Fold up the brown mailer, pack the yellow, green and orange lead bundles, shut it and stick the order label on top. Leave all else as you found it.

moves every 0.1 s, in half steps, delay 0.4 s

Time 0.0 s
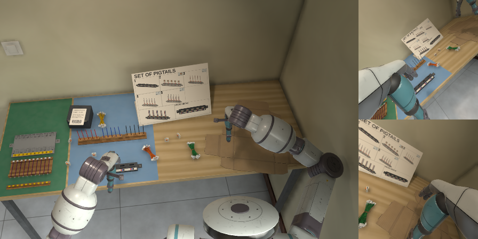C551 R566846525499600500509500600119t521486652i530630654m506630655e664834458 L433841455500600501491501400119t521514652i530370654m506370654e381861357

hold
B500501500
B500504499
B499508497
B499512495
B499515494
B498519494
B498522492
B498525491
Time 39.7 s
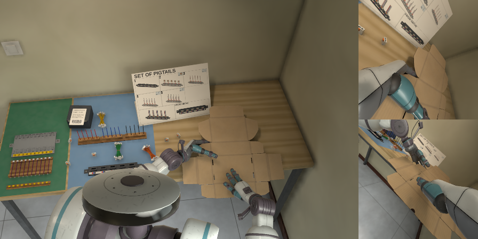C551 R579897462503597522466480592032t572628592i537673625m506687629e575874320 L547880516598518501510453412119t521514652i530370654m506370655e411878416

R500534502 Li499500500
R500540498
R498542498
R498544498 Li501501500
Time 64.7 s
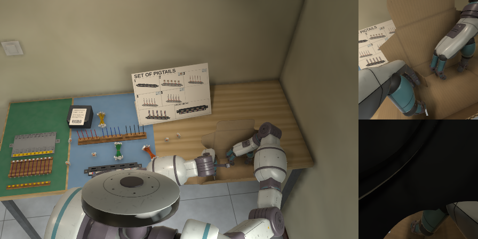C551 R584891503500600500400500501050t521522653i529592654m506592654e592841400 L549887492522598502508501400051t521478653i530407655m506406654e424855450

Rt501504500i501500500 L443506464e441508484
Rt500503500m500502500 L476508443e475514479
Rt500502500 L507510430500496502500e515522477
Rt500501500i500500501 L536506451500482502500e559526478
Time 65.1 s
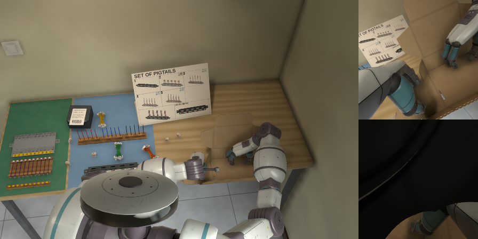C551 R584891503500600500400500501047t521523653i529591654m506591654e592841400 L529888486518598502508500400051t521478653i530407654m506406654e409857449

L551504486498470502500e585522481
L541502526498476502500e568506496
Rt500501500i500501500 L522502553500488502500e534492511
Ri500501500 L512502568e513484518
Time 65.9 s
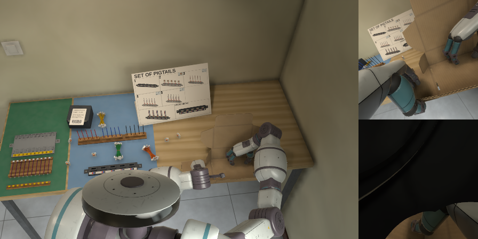C551 R584891503500600500400500501048t521524653i529592654m506592654e592841400 L534889480516599504525500403051t521478653i530407655m506406654e419861444

L557502528500530498500t502497501e515480521
L556500512502522496500t502497500e522488511
L556494502502508490500e528498499
Ri500501500 L548496496503500484500e520508491
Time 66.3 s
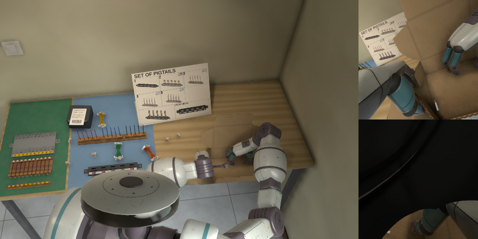C551 R584891503500600500400500501048t521523653i529592654m506592654e592841400 L540889492516599503521500402052t520479653i530407655m506406654e424857448

Rt500501500 L542492496503500482500
L536494501501500480500
L534496505501500482500t502501500i501499499
Rt500502500 L524500505500500490500
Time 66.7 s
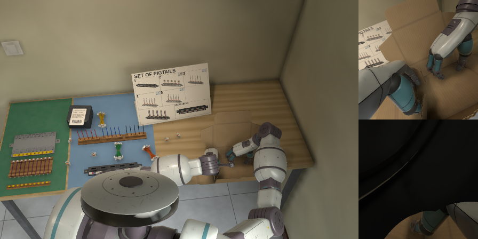C551 R584891503500600500400500501048t521523653i529591654m506592654e592841400 L553888494523597502508500400048t521476653i529407655m506406654e430855450

Rt500503500 Lt501502500
Ri500499500 L504504504500500498500
Lt500502500
Li500499501
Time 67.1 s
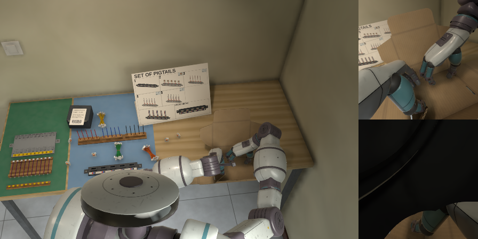C551 R584891503500600500400500501049t521523653i529591654m506592654e592841400 L560886494533594503508500400048t522475653i530407654m506406654e432857448

L496502502
Rt500503500 L464498499500500502500t499502500
L430496497500500504500e436500506
Rt500503500m500499500 L410494497498500506500e420498507
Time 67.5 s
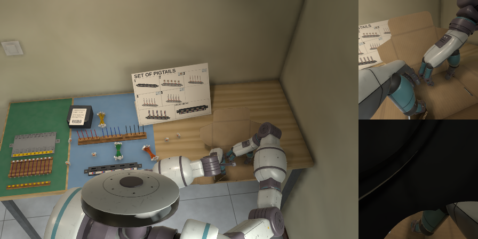C551 R584891503500600500400500501048t521523653i529592654m506592654e592841400 L560886494534594503508500400050t522477653i530407654m506406654e431857448

L414492497e424498503
L446498498498500504500t500499500i500501500
L482500501
Rt500503500m500501500 L500502504
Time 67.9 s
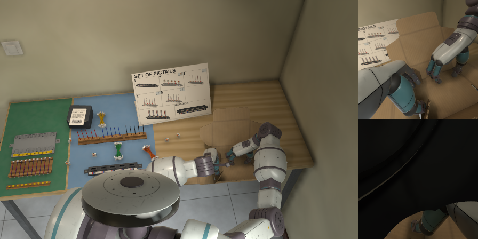C551 R584891503500600500400500501048t521524653i529592654m506592654e592841400 L550885493533594503508501400051t522478653i530406655m506406654e424857448

Ri501500500 L502504504
Ri500500501
hold
hold
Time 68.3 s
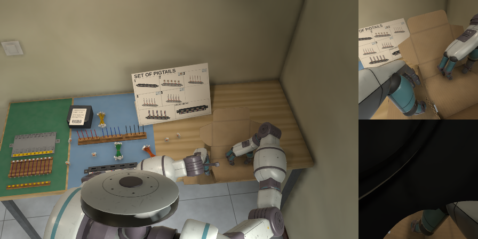C551 R584891503500600500400500501048t521523653i529592654m506592654e592841400 L540884492531595503508500400051t522478653i530407655m506406654e413857449

hold
Rt500502500 L504504504
Rt500501500 L504504506
L504504506
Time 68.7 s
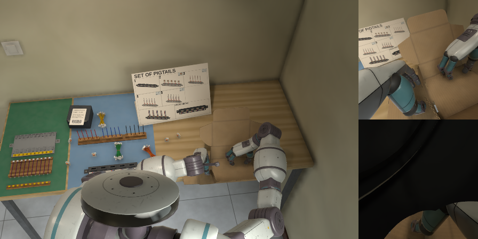C551 R584891503500600500400500501048t521523653i529592654m506592654e592841400 L540884492531595502508500400051t522478653i530407655m506406654e413857449

hold
hold
R500482498i501501500 L480496495508504494500t500501500i500498500m500499500
R500434498t500497501i501504501m500504501 L461486485516510489500t500505500i500495500m500495500
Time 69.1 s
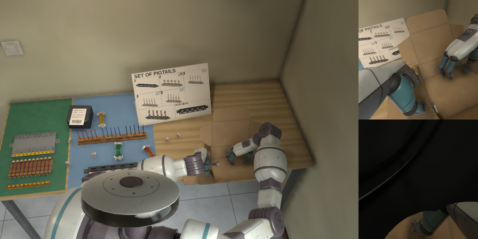C551 R584891503500600500400500501048t521523653i529592654m506592654e592841400 L540884492531595502508500400050t522478653i530407655m506406654e413857449

R500392502t500490501i500511501m500510501 L449480478519514485500t500508500i500491500m500492500
R498388496502504500500t500485500i500514500m500514500e530464499 L447480474519512483500t500511500i500490500m500490500e405496477
R499418480500522500500i500512500m500511500e543478466 L447490472521506481500t500511500i500489500m500489500e407504465
R501446468500540502500e542504436 L451496472523500477500t500511500i500489500m500489500e416514451
R503476460500548504500i500502500 L457506470525492477500t500511500i500489500m500489500e430526439
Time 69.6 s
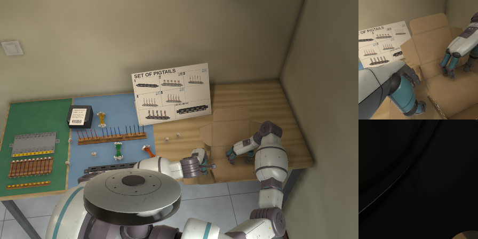C551 R585882503500600500400500501052t521522653i530594655m506595654e594839400 L535882491536593508503507400056t522480653i530404655m506403654e401858447

R502492458500550504500m500501500 L463510473525486477500t500511500i499489500m500489500e446532432
R499502460500548504500 L467514473525484475500t500512500i499490500m500489500e463534429
R501504464502546504500 L471514475523482475500t500511500i500491500m500490500
R501506464502544504500 L475518477521480477500t500510499i500492499m500490500
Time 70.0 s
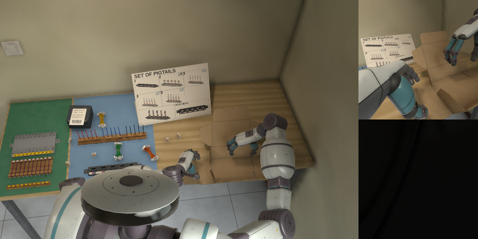C551 R584865499501600501401501516078t521509653i530608655m506607655e601836393 L526878487548586519502521402081t521492653i530391655m506391654e387859440

R501504464500544502500 L479518479521478477500t500506499i500494499m500493500
R501506464500544502500 L479520477523478477500
R499506466502544502500 L481520477523478479500
R499504466502544502500 L481520479521478479500e512528446
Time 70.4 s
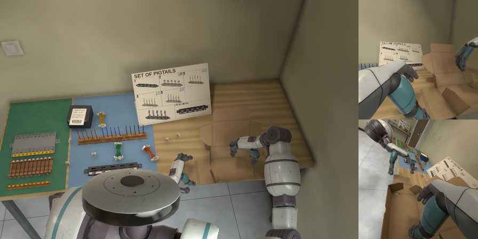C551 R584864490499600502416499554079t521508653i530608655m506608655e606845371 L518880482559569542520538409114t521509653i530375655m506375655e377867423

R501502466500544502500 L483518481519480479500e514522456
R501504466500544502500 L490512488513488486500
R501504468500540500500 L496508494
R499502480500524500500
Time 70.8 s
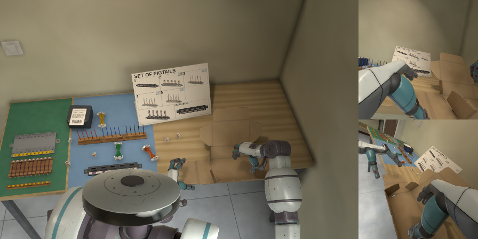C551 R584864483499600503438497579079t521508653i530608655m506608655e607849356 L514882478561552560539546421119t521513652i530373654m506370655e378874410

R498502492500508500500
hold
hold
hold
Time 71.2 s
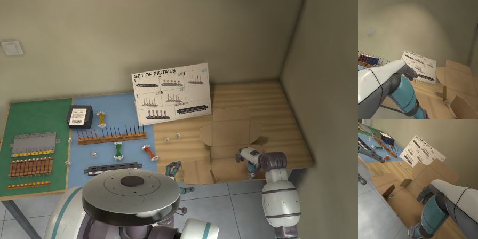C551 R585864477499600503463497593079t521508653i530608655m506608655e606851347 L512883476560542568549548427119t521513652i530373654m506370655e379875406

hold
L500500498
L498500496
hold
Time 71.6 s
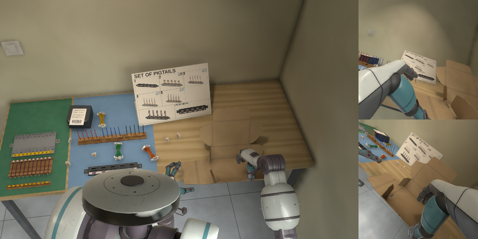C551 R585865476499600503466497594079t521508653i530608655m506608655e606852345 L512884476560542568549548427119t521513652i530373654m506370655e379875406

hold
L500500500
hold
hold
hold
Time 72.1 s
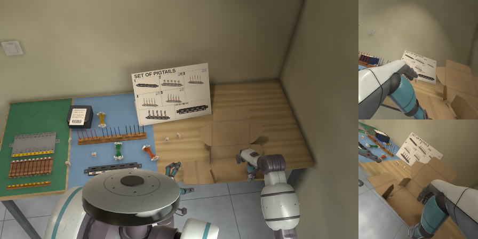C551 R585865476499600503466497594079t521508653i530608655m506608655e606852346 L511884476560543568549548427119t521513652i530373654m506370655e379875406

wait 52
R502540496506500502500 L504528504
R504578494508500502500e472532457 L508554512
R504596496506500502500 L507550526
R502586510 L504528542
R497580528 L500516546e507494524
R495568540 L498506542e503492524
R497550532 L496500542e503492522
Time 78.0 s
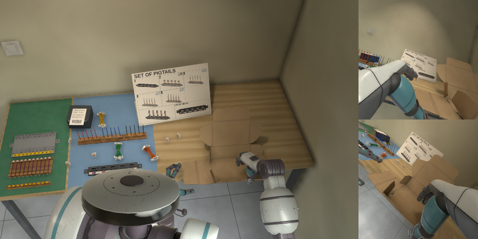C551 R585875475497600507466493594079t521508653i530608655m506608655e601856340 L512891477560543568549548427119t521514652i530373654m506370655e381876405

R499534514 L499496538498500498500e503494516
R500520500 L499480524497498484500e504500506
L500464512491494472500e504504496
R500518498 L500466510487496466500e500504492
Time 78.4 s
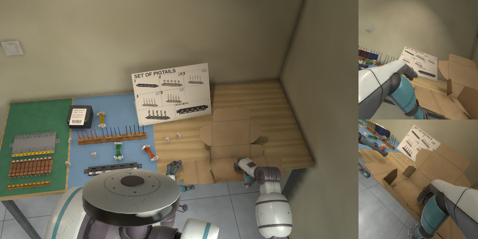C551 R585890480497600507466492594079t521508653i530608655m506608655e597860342 L512894486560542568549548427119t521514652i530373654m506370655e382875409

L501472516485502465500e494500496
L507482522483510469500e484492509
R500516500i500499500m500500502 L515482531483518475500t502498501
R502514502490496496500 L521484537481524477500
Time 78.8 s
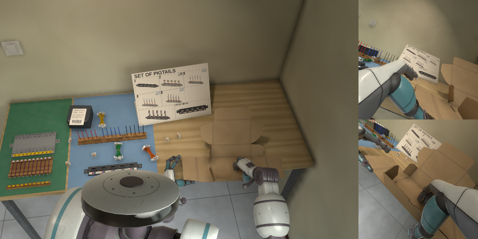C551 R585892482497599510466490594080t521508653i530609655m506609654e595861343 L512888491564537567557537426119t521515651i530373654m506370655e382875410

R502512504484492493500i500499499 L523484539481526479500e479482523
R504510506478486491500m500501502 L527488537483528481500e490494506
R504508506474482489500i500499500 L531492537483530483500e498500498
R506508508472478487500t500499500m500503502 L535496537483532485500t503499500e504498506
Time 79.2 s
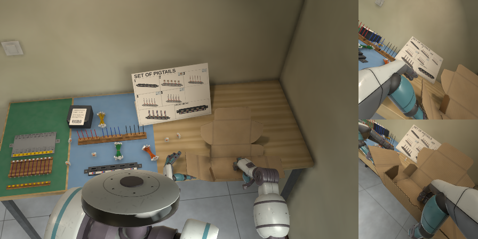C551 R584892482497599510466489593080t521508653i530609655m506608654e596861343 L515884495577529557555515418119t520514651i530373654m506370655e379872414

R506508508470478487500 L539496537482532487500e507492520
R506508508470478487500i501498501m499504502 L539498537484534487500e506482544
R506510506471480485500t500500501m499505502 L541498538484534487500e499462574
R504512504474482487500i502496501m499506501 L543500534482534489500t502499501e496444596
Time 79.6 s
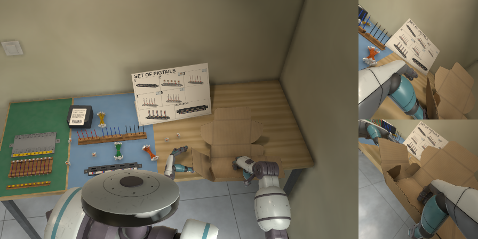C551 R585891483503600499456502590079t521508653i529609654m506606654e600856353 L521881502591523535537497407119t520514652i530373654m506370655e378871416

R504514502478486489500 L549498528482532491500e502430606
Rt500501500i502494501 L555502520482532493500e512422611
Rt500502500i501496501m500499499 L556502514482530495500e522418607
Rt499508500i501493501m500495499 L546502502486524497500e521436579
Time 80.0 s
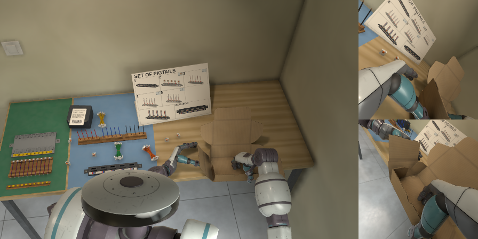C551 R587888485512598485444519581082t521507653i529611654m506606656e602851366 L530880508598516509511483402119t522514651i530373654m506370655e379864429

Rt500514500i500489501m500493499 L534500487492516500500e516464545
Rt499514499i500488500m500494499 L523502471498508502500t500499500
Rt499508500i501491500m500498499 L515498465502502502500
Rt499502500i501494500m500501500 L511498460504498500500
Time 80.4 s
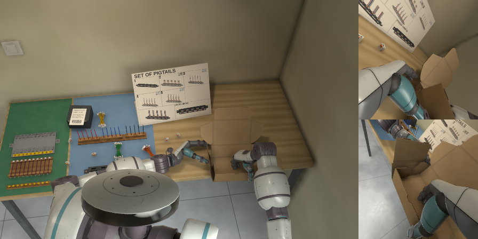C551 R587888486514597482441523578082t523507654i529611655m506607655e602849368 L541879510598509485488471405119t522514652i530373654m506370655e383850448

Rt499498500i501499500m500503500 L513498462504500500500i500497499
Rt499497500i501500500 L525498477500508500500t499501500
Rt499497500i501501501m500502500 L536494497498514498500
Ri501502501 L540494507498514500500
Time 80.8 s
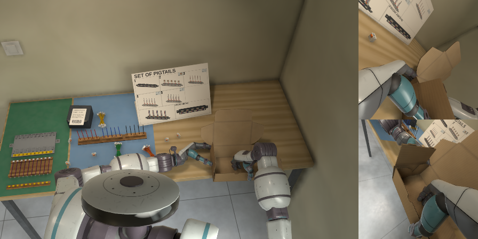C551 R587888485514597482441523578070t523514653i529607654m506601654e603850368 L545878505598508480483469406119t523512652i530372654m506370655e384851449

Rt499498500 L540498507498512502500i500501500
Rm500501500 L536498507500502506500
Rt499499500i500504500 L530502509502490510500t503495502m500502500
L516506509502478512500t503494502m500501500
